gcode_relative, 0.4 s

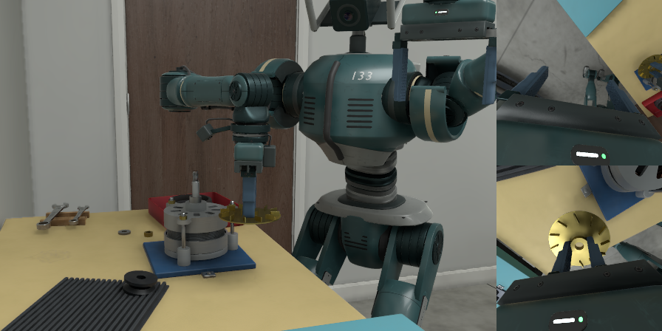R 465 24 144, 1 0 -100, -82 -57 -1, 29. L 455 352 356, 0 0 -100, 0 -100 0, 110. Base. Camera 1206 612 381, -77 -61 -17, -62 78 1

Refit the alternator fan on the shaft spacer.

T1 G91 G1 X-16.4 Y-62.7 Z60.3 A-0.3 B0.3 C1.4 S24.7
